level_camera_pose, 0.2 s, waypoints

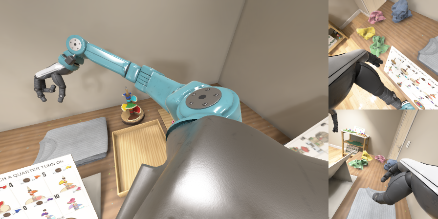R -425 290 368, -11 88 -47, -98 -18 -12, 22, tips 15 21 125, 15 73 126, 6 43 74. L -546 225 -31, 42 86 27, 88 -47 12, 96, tips 15 12 123, 21 -106 124, 4 -106 125. Base. Head -71 43. Camera 630, 0 69 73, 100 0 0
R394573342489588453402482488022t500500500i500500500m500500500 L364556242542586527588453512096t500500500i500500500m500500500 B500500500 E500500

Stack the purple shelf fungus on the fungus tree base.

R394574341486587453404477486022 E501500
